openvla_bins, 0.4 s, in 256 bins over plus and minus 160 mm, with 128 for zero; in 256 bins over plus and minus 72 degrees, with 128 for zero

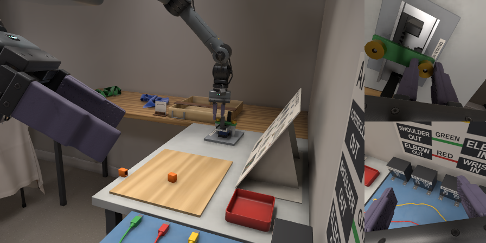R -74 4 278, 82 53 24, 15 20 -97, 94. L 166 -20 1322, -3 96 27, -98 -9 18, 23. Base. Camera 1263, 3 -96 -28

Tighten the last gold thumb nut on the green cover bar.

128 128 128 128 128 128 255 128 128 128 128 129 127 93 128 128 128
